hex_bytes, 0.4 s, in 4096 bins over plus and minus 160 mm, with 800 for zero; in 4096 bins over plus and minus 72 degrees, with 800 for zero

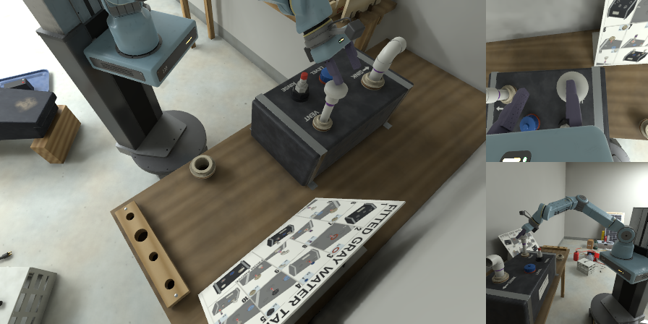R 214 404 462, 52 69 -50, -69 0 -72, 63. Camera 729, 0 86 51, 100 1 0

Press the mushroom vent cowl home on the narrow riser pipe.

88481A6AE8148028011E9
